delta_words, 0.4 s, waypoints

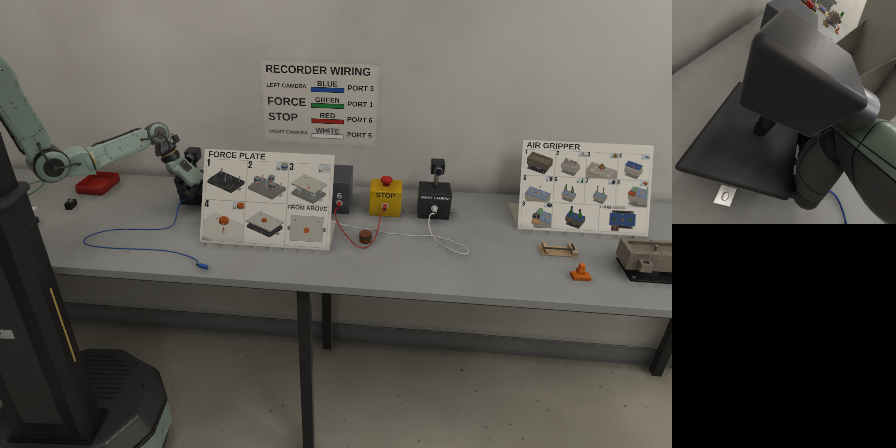R -514 865 1654, -16 98 11, 94 19 -30, 2, tips 18 41 127, 24 70 131, 8 54 76, -13 52 68. Base. Camera 1720, 0 51 86, 100 0 0

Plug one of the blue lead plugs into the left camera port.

R up 5 near 1 open 13t504490502i499510499m500499506r500498505 B500500500
